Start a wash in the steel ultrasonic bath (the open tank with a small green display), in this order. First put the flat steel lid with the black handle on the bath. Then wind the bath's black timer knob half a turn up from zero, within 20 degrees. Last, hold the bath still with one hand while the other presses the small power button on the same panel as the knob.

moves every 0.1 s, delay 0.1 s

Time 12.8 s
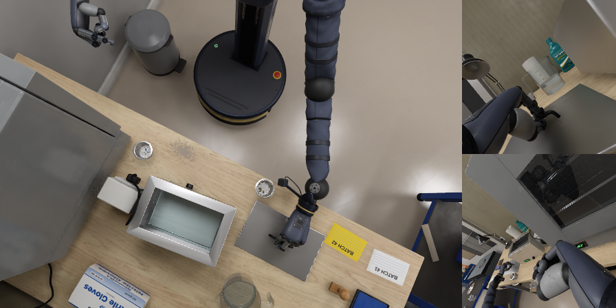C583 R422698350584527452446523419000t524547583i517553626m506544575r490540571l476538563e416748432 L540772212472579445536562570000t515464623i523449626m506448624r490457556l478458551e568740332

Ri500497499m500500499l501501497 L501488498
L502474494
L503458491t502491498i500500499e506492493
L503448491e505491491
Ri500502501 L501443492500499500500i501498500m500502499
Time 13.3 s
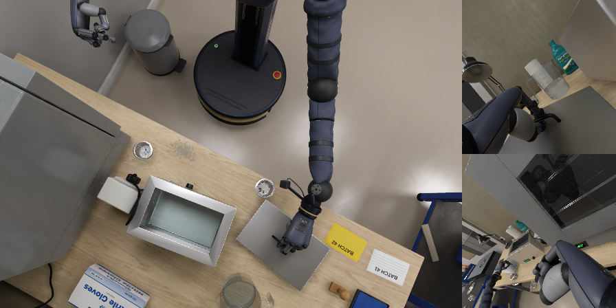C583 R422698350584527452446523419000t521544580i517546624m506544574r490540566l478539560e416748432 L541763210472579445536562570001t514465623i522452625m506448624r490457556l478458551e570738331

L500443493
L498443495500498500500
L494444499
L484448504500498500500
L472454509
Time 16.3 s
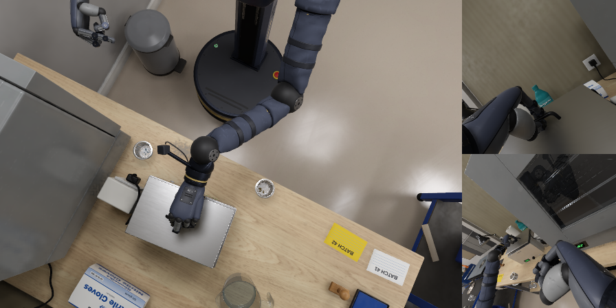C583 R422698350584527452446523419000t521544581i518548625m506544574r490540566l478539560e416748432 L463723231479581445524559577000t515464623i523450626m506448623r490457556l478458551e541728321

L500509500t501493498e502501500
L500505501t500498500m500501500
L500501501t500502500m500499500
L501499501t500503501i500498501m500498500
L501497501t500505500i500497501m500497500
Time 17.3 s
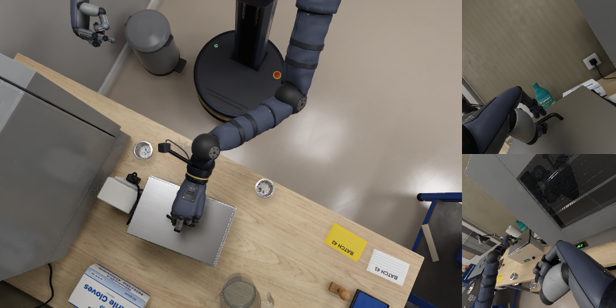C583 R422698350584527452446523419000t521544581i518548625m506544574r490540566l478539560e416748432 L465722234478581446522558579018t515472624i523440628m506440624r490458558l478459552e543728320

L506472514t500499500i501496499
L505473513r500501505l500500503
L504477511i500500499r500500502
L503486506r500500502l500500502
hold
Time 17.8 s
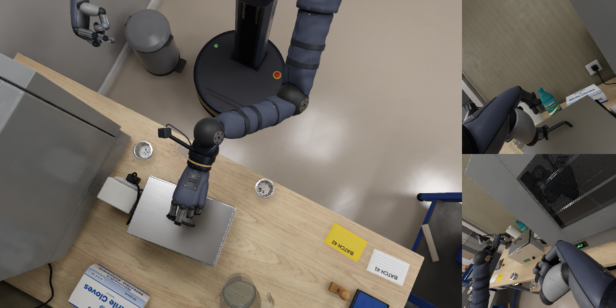C583 R422698350584527452446523419000t521544581i518548625m506544574r490540566l478539560e416748432 L467709241478581446522558579030t515476624i524431626m506431626r490460565l478461558e544726318

Lm501499500l501500501
hold
hold
Lt500504501i500494501m499504497
Lt500514502i498482502m498517486
Lt500527501i495472501m499523470
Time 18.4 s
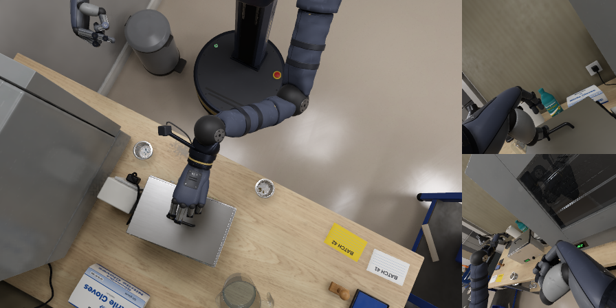C583 R422698350584527452446523419000t521544581i518548625m506544574r490540566l478539560e416748432 L468708241478582446522558579033t515478625i524427626m506434623r490460566l479461560e544726318

Lt500529498i495474498m500518461
Lt500522497i494482496m501508467
Li496492497m501502484
Lm501502493
Lm500501496
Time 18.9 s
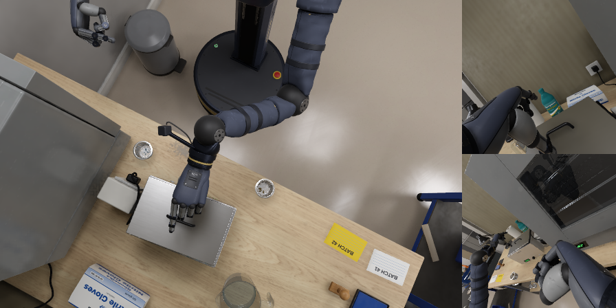C583 R422698350584527452446523419000t521544581i518548625m506544574r490540566l478539560e416748432 L468708241478582446522558579071t515512623i516395624m506456578r490460566l479461560e544726318

Lm500500497
hold
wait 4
L506500511502498502500t500492502i499508502e505504502
L512500522504496506500t500484502i499517502e508510507
L517502528508491512500t500485501i500516501
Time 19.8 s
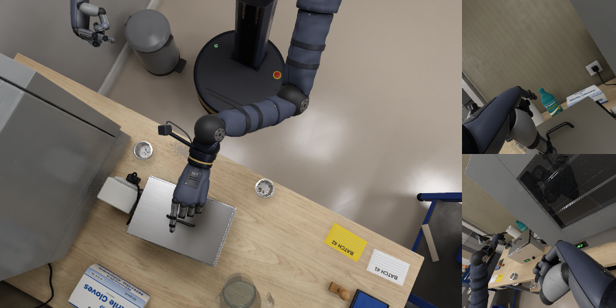C583 R422698350584527452446523419000t521544581i518548625m506544574r490540566l478539560e416748432 L469708244478582447519557580065t515508624i515399625m506457575r490460566l479461560e546728319

L519504530512486518500t500490500i500511500
L518507531514484521500t500492499i500510499e497518518
L517510530515483522500t500489500i500512500e502515515
L517515529516483522500t500489500i500512500e505514514
L515519528516484522500t500489500i500505500e506515515
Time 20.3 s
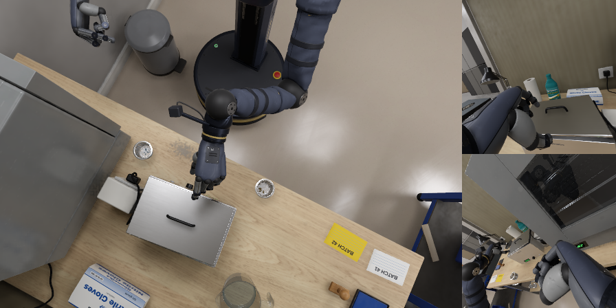C583 R422698350584527452446523419000t521544581i518548625m506544574r490540566l478539560e416748432 L477710258463582457485541590037t515490624i515420625m506457575r490460566l479461560e546736327

L512524525515484521500t500491500i500505500e509514516
L509529522515483521500t500500499i500505500m500500499e507516520
L505533517515483522500t500500499i500503500m500500499e507515521
L501536512515484522500t500497500i500503500e508514518
L498537507515484521500t501490499i501507498m500500499r500500498l500500498e507511516
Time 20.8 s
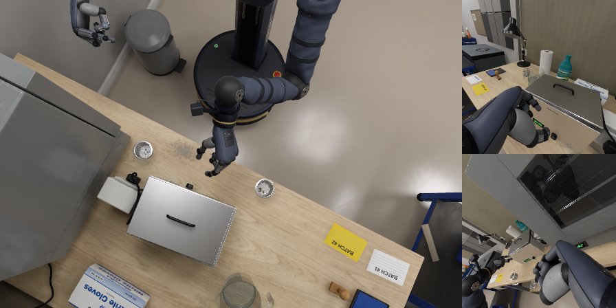C583 R422698350584527452446523419000t521544581i518548625m506544574r490540566l478539560e416748432 L482723271442573464449502586024t515481624i515429625m506457574r490460566l479461560e550744337

L497538503515484521500t500500501i500501500m500500501r500501500l500500501e508508513
L495537500515484522500t500501500i500497500r500500501l500500501e510506510
L494538500515484522500i499496501r500500501l500500501e509506509
L492537498515484522500e504506510
L491536496515484522500e503504509
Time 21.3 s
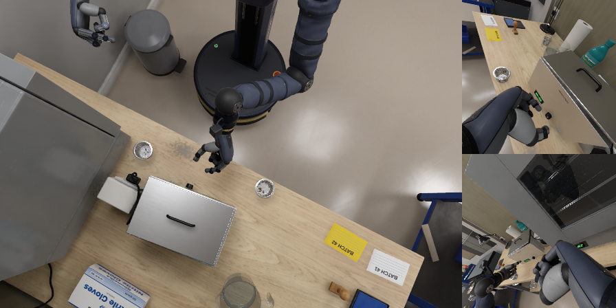C583 R422698350584527452446523419000t521544581i518548625m506544574r490540566l478539560e416748432 L478745273426555462435453559020t515478624i515429625m506457574r490460566l479461560e555749345

L490535494514484522500e496505512
L489534492514484522500e488508517
L488533491514484521500e482507518
L488530490513486519500e482505514
L490525491508491511500
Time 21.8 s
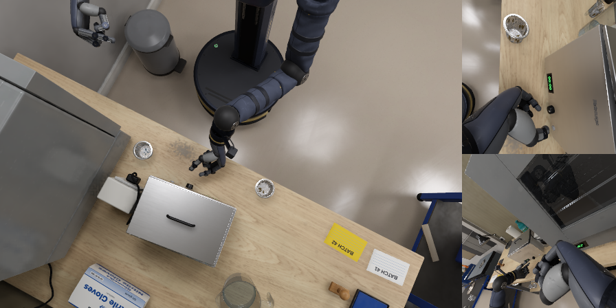C583 R422698350584527452446523419000t521544581i518548625m506544574r490540566l478539560e416748432 L473761269421537452446420527020t515478624i515429625m506457574r490460566l478461560e550752351

L493518492
L496509495500500500500
hold
hold
hold
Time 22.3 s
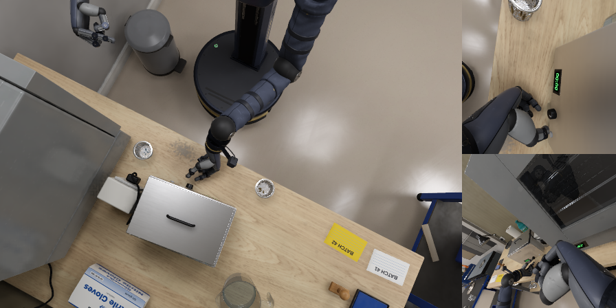C583 R422698350584527452446523419000t521544581i518548625m506544574r490540566l478539560e416748432 L469769265421532448453413518020t515478624i515429625m506457574r490460566l478461560e546752352

hold
L497502492t500497500i500503500
L494505484t500496500i501506499m500500499
L494504483t500498500i500503500m500499500
L495503487t500496499i500505499
L497500493500500501500t501490498i501510498m500500498r500500497l501500498
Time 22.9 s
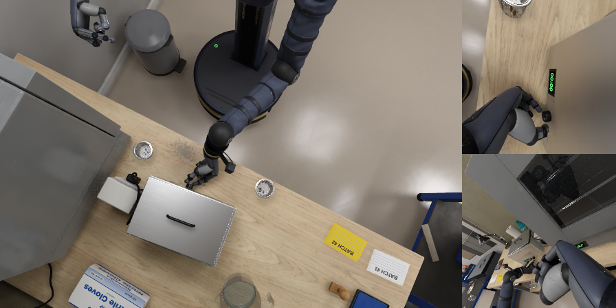C583 R422698350584527452446523419000t521544581i518548625m506544574r490540566l478539560e416748432 L468770260421532448453414518015t515475624i516433625m506457574r490460566l478461560e544750349

Lt500497500i500504500m500501500r500499500l501500500
Lt499503501i499497501m500500501r500500501
Lt500497500i501505499m500500501r500500501l500499500
L500500500t501488497i502514496m500500497r500500497l500500498
Lt502481494i503520493l500500497
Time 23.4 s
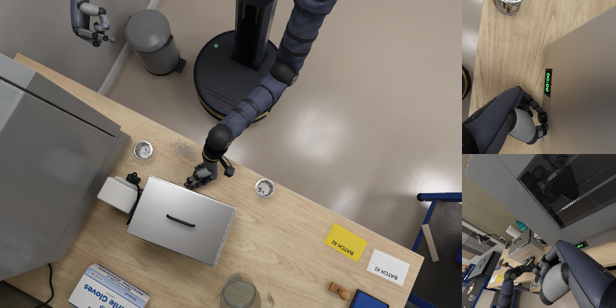C583 R422698350584527452446523419000t521544581i518548625m506544574r490540566l478539560e416748432 L467770259421532448454413518012t515472624i515434625m506457574r490460566l479461559e543750348

Lm500500497r500500497
L500499500499500499500t501482494i503520493m500500497r500500497l501500498
L499499500497500492500m500500497r500500497l501499498
L499498501495500485500t502482494m500500497r500500497l501499498e494495492
L498498501492500477500m500500497r500500497l500500498
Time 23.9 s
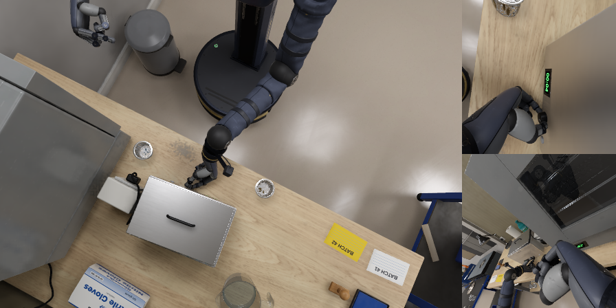C583 R422698350584527452446523419000t521544581i518548625m506544574r490540566l478539560e416748432 L467770258422534447450416519007t515469623i515437625m507457569r490460561l479460555e542749348

L497498501489500470500m500500497l500500498
L496497502488500467500m500500497r500499498l500500498
L496498502487500467500e481487488
L496498502487500468500m500499498r499499498l500499498
L496499502488500468500
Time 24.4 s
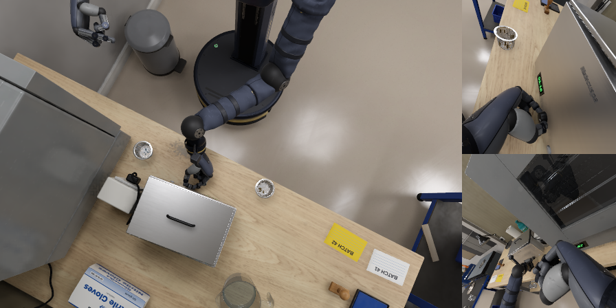C583 R422698350584527452446523419000t521544581i518548625m506544574r490540566l478539560e416748432 L467770259447558438416457532007t516469623i515437625m507456564r491459558l479460552e534744342

L495499502488500467500e477481485
L495500502488500467500t501482494m500499499r500498499l500499500e478476479
L495501502487500467500e474474483
L496501502488500468500e468474491
L497501502490500474500e468478498
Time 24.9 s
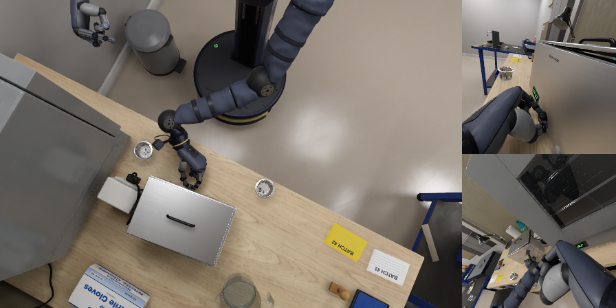C583 R422698350584527452446523419000t521544581i518548625m506544574r490540566l478539560e416748432 L466770259488562422410526535008t516468623i515437625m507455562r490457556l478458551e519731334

L498501501493500481500t501487496i503516495
L499500501496500489500t500496499i501505499
Lt500501500i500499500
Lt501502500i500498500
L500500500t501502500i500497500
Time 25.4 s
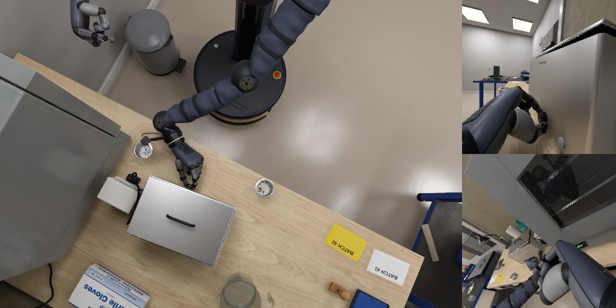C583 R422698350584527452446523419000t521544581i518548625m506544574r490540566l478539560e416748432 L466770259503555417419550531010t515470624i515435625m507455562r490457556l478458551e511727336

hold
hold
Lt500501500m500501503r500502502l500501502
L501500500501500502500t499505500i500496500m500502507r500501504e502498494
L502500499505500511500t499506501i500495500m500502507r500503505l501502505e516500484
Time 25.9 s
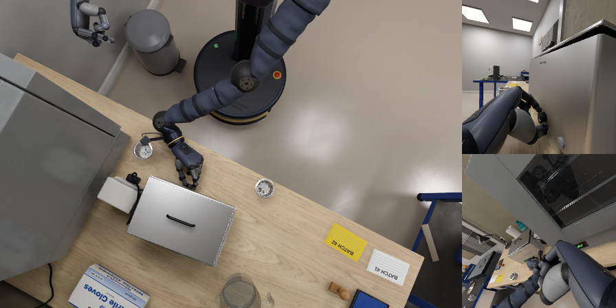C583 R422698350584527452446523419000t521544581i518548625m506544574r490540566l478539560e416748432 L465770259502555417419550531013t516472624i515433625m507455563r490458556l478458552e511727336

L503499499509500522500m499501507r500501506l500501504
L505499498513500534500t500503500m499500505l500500503
L506499498516500542500r500499503l500500502
L507500498518500546500t500501500r500500502e553516491
L506500498518500548500m500499501r500500502l500500501e553516497
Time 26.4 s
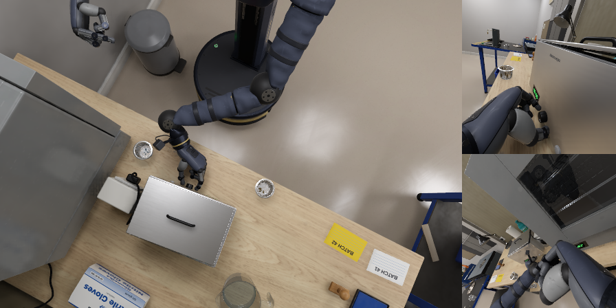C583 R422698350584527452446523419000t521544581i518548625m506544574r490540566l478539560e416748432 L466770259474564428407502536021t515478624i515427626m506457573r490460564l478460557e529731328

L504501498518500549500l501500501e546524513
L503502499518500548500t500497500i500504500r500500501l501501502e533533532
L505503498515500540500t500495499i500505499l501501501e523528533
L504503499511500531500t500498500i500502500l500501501e515518525
L502502499506500518500t500496500i500504500e508510514
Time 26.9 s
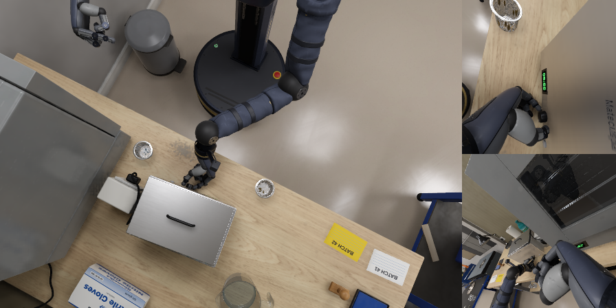C583 R422698350584527452446523419000t521544581i518548625m506544574r490540566l478539560e416748432 L467770259427541446440423522018t515476624i515430625m506456574r490460566l479461559e549744336

hold
Lt500496500i500505500
Lt500496500i500505500
Li500505500
Lt500497500i499500500
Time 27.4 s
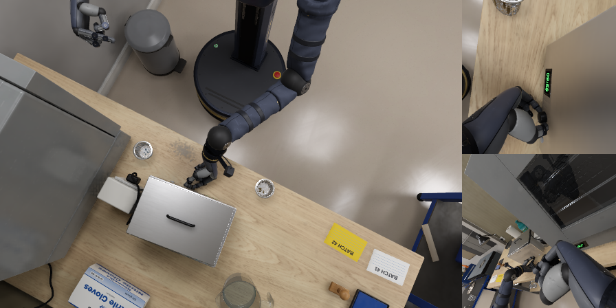C583 R422698350584527452446523419000t521544581i518548625m506544574r490540566l478539560e416748432 L467770258421532448453413517011t515471624i516434626m506456574r490460566l479461560e551746340

Li500505499
Lt501490497i502513496m500500498r500500498l500499498
Lt501483494i503520493m500500497r500500497l501500497
Lt502480493i504522492m500500497r500500497l501499497
L499499501498500494500t502480493m500500497r500500497l501499497
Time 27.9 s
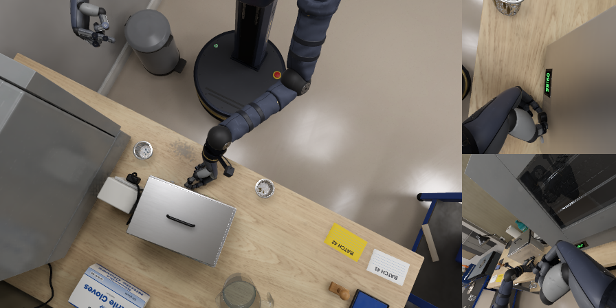C583 R422698350584527452446523419000t521544581i518548625m506544574r490540566l478539560e416748432 L467770258421532448453413518008t515469624i515437625m506456572r490460564l479461557e551746340

L499498501495500486500m500500497r500500497
L498497501491501477500t501480493m500500497r500500497l500500498
L497497501489501471500m500500497r500500497l500500498
L497497501488500468500e476487488
L496497501487499467500m500500497r500499497l500499498
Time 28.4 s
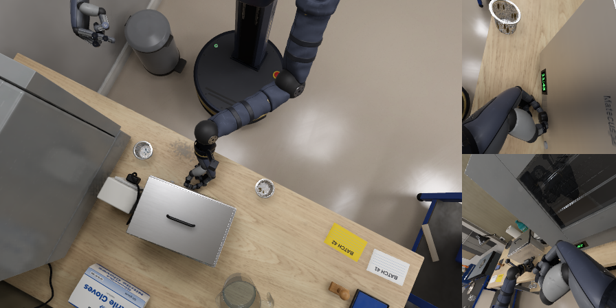C583 R422698350584527452446523419000t521544581i518548625m506544574r490540566l478539560e416748432 L467770259433549444430434527008t516469624i518437625m506456567r490460560l479460554e545744337

L496497502487500467500
L496498502487500468500m500500497l500499498
L495499502487500468500m500499498r499499499
L495499502487500467500e468484497
L495500502488500467500e467479495
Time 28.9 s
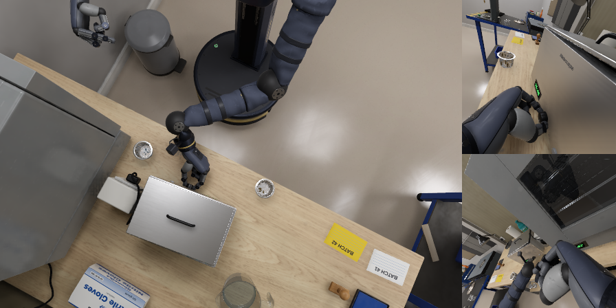C583 R422698350584527452446523419000t521544581i518548625m506544574r490540566l478539560e416748432 L466770259468564430407492535008t516469624i518437626m506456563r490459557l478459551e530737334

L495501502488500468500r500498499e465476499
L496500502490501473500e467479502
L497500501493500480500t501484495i501517494e472485507
L498499501496500489500t501494498i500507498r500501500
Lt501500500i500499500
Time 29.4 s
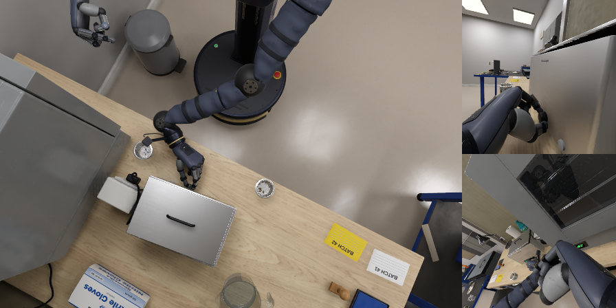C583 R422698350584527452446523419000t521544581i518548625m506544574r490540566l478539560e416748432 L466770259501557418417546531008t516469624i517437625m506455563r490457556l478459551e513727334

Lt501501500i501498500
Lt501502500i501497500
Lt501503500i501497500
hold
hold
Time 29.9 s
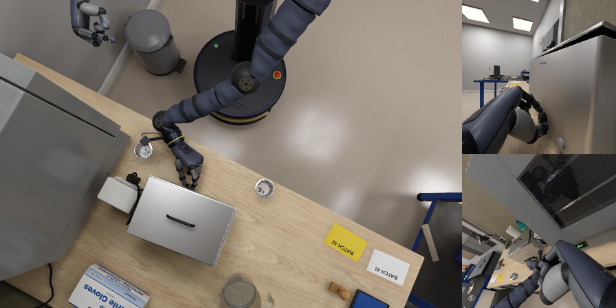C583 R422698350584527452446523419000t521544581i518548625m506544574r490540566l478539560e416748432 L465769259503556417419549531013t516472624i518434626m506455563r490458556l478459551e511726334

L501501500
L503500506i500499500
L506499513
L507496517t499501500i499500500m500501505r500502503l500501503
L507494515i498500500m500502507r500502506
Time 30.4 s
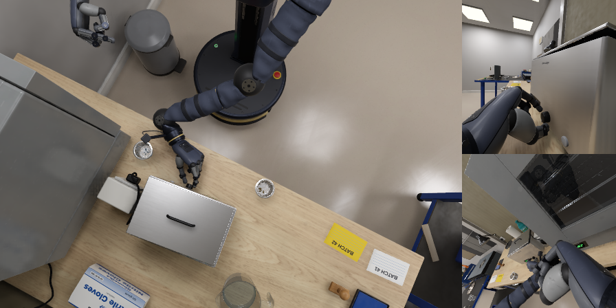C583 R422698350584527452446523419000t521544581i518548625m506544574r490540566l478539560e416748432 L466770262503556417419549531015t517474624i518432626m506455563r490458556l478459551e515728333

L504496509i498500500m500502508r500501505l501502506
L501498503m500500506
Lt499500500i499500500m500500502r500500502l500500503
Lm500499502r500500502l500500502
L500500500
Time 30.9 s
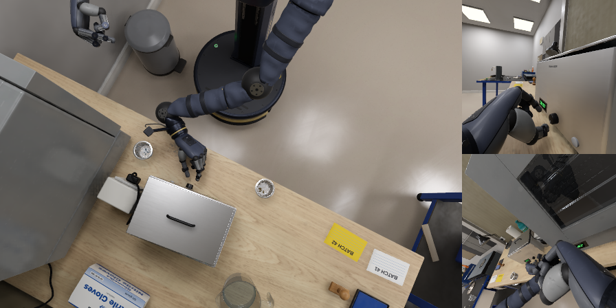C583 R422698350584527452446523419000t521544581i518548625m506544574r490540566l478539560e416748432 L468768266503556417419549531015t515474624i515432626m506457572r490460563l478461557e519730332

Lt500504501i500495501m500500505
Lt500514502i501484502m499497519r500500501
Lt500527501i504474501m498477542
Lt500530499i504472498m499453546r500500502l500500501
Lt500524497i507479497m501442529
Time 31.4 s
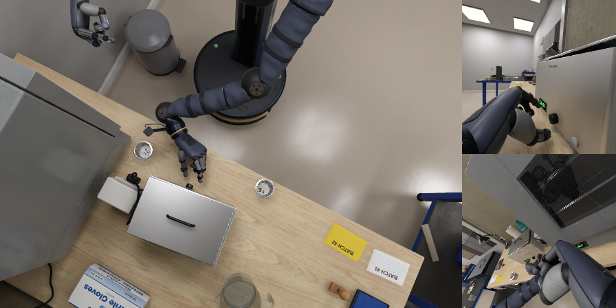C583 R422698350584527452446523419000t521544581i518548625m506544574r490540566l478539560e416748432 L468768266503556417419549531040t515489626i517415628m505453597r490460564l479461559e519730332

Lm502465508
Lm501481500
Lm501493499
hold
hold
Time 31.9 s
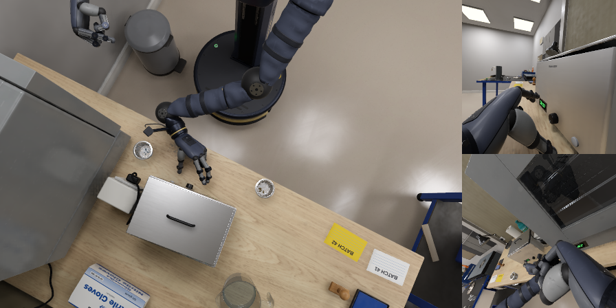C583 R422698350584527452446523419000t521544581i518548625m506544574r490540566l478539560e416748432 L468768266503556417419549531096t515512623i523396625m506395626r490460566l478461559e519730332

Lm500499500
hold
Lt500497501i500501500m500501500
R502505494504501493500 L504494503502503500500t500486501i500509500m500510500
R504514484509504483500 L510486509504507502500t500484501i500511500m500512500
R507521476514506475500 L520479508507511503500t500488500i500509499m500512500e553507481
R509525472517508472500 L529476502509514504500t500496500m500505500e564507483
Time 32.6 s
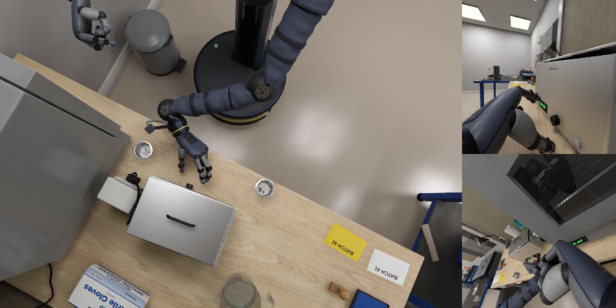C583 R422701347585520452448534422000t521544581i518548625m506544574r490540566l478539560e417749431 L469765268498558419420548536082t515500625i523405626m507402625r490460566l478461559e526731329

R510527470519509470500 L536474495510515505500t500498500i500504500m500505500e570505487
R511529469520511468500 L542475487510517506500t500496500i500502500m500501500
R512530467521513466500e520506490 L545475480511519506500t500499500m500501500
R514530467522514466500e516504493 L546478475511520506500i500501500m500502500
R515530468522514466500e510503496 L545481473512520506500m500503500
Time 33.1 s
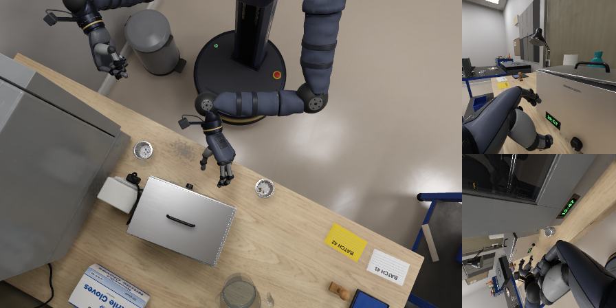C583 R428714330578490438471582450000t521544581i518548625m506544574r490540566l478539560e428753424 L488753265470571436431531566069t515494624i523411625m507409625r490460566l478461559e564730321

R515530469522515466500e504502498 L544483470512520505500
R515530469522516466500e500500498 L539482467512519505500
R515528470522517466500e497499497 L530483463512518506500
R515528470521517466500e497498494 L518486461511516506500
R516527471521517466500e497497491 L500491466507511504500
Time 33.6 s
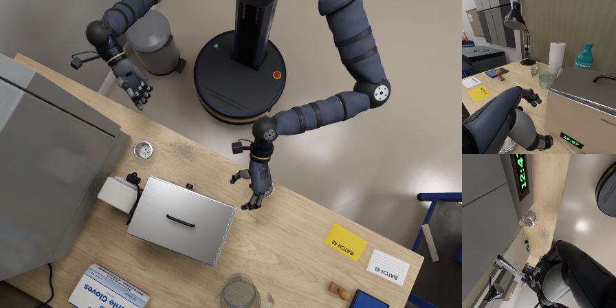C583 R435729313546480414522597489000t521544581i518548625m506544574r490540566l478539560e430754422 L508744249446577468458508590068t515495624i523412625m507412625r490460566l478461559e597711320

R517526471521517466500e497497488 L486497474503505502500
R517526472521518466500e495496487 L480502484
R517525472521518466500e492494485 L484502492500500500500t500495500i501506500m500505500
R517524473520519466500e491492483 L492501497
R517523474520519466500e492492481 Li500506500m500505500
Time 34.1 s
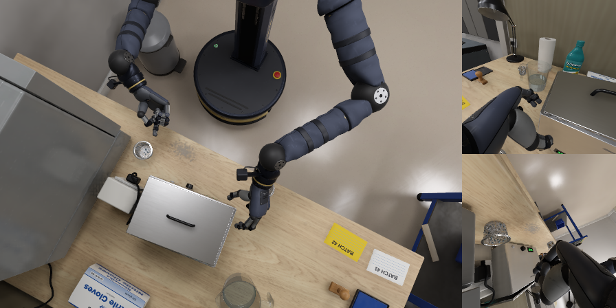C583 R443745296508500400575566506000t521544581i518548625m506544574r490540566l478539560e428752416 L503742238440577479467500594066t515494624i523413625m506413625r490460566l478461559e592708316

R517522474520519466500e494492479 Lt500496500i500505500m500505500
R516522473519519466500e496491477 Lt500496500i500505500m500505500
R515522473518520466500e497490476 L499500500t500496500i500505500m500505500
R513522473518519467500e499489475 Lt500496500i500505500m500505500
R511521473516518470500e501488474 Lt500496500i500505500m500505500
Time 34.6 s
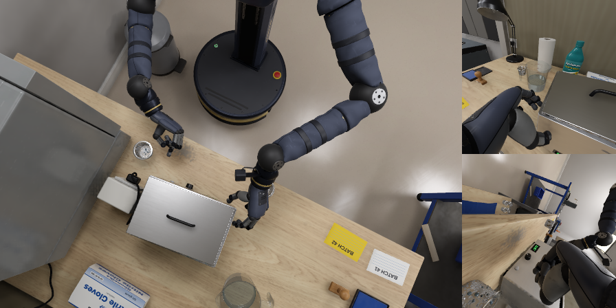C583 R451761281484543411599505484000t521544581i518548625m506544574r490540566l478539560e426746402 L502742238440577479467500594049t515486624i524423625m506422625r490460566l478461559e591708316

R508519474512515476500e507490476 Lt500496500i499500500m500505500
R503516479507509488500 Lt500496500i500499500m500505500
R500511485503504497500 Lt500496500m500505500
R499504492501502500500 Lt500496500m500505500
Lt500501500m500505500
